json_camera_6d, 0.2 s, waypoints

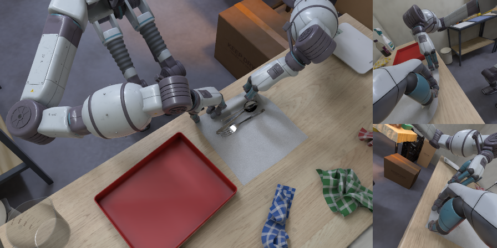R 60 -31 1080, 0 50 86, 86 -44 26, 33, tips 21 30 154, 30 83 155, 6 84 155. L 223 -114 1083, -14 30 94, 81 -51 29, 0, tips 22 -55 149, 29 -67 153, 6 -67 153. Base. Camera 1790, 0 -50 -87
{"right": {"position": [0.060, -0.031, 1.080], "rotation": [-0.510, -0.744, 0.433, 0.860, -0.440, 0.257], "gripper": 0.033, "thumb": [0.021, 0.030, 0.154], "index": [0.030, 0.083, 0.155], "middle": [0.006, 0.084, 0.155]}, "left": {"position": [0.223, -0.114, 1.083], "rotation": [-0.571, -0.803, 0.170, 0.808, -0.514, 0.289], "gripper": 0.000, "thumb": [0.022, -0.055, 0.149], "index": [0.029, -0.067, 0.153], "middle": [0.006, -0.067, 0.153]}, "base": [0.000, 0.000, 0.000]}

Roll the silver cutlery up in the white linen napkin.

{"right": {"position": [0.064, -0.031, 1.084], "rotation": [-0.511, -0.744, 0.431, 0.860, -0.443, 0.255], "gripper": 0.020, "thumb": [0.021, 0.038, 0.153], "index": [0.030, 0.077, 0.155], "middle": [0.006, 0.078, 0.155]}, "left": {"position": [0.224, -0.113, 1.084], "rotation": [-0.571, -0.803, 0.170, 0.808, -0.514, 0.289], "gripper": 0.000, "thumb": [0.025, -0.076, 0.139], "index": [0.029, -0.050, 0.145], "middle": [0.006, -0.060, 0.150]}, "base": [0.000, 0.000, 0.000]}
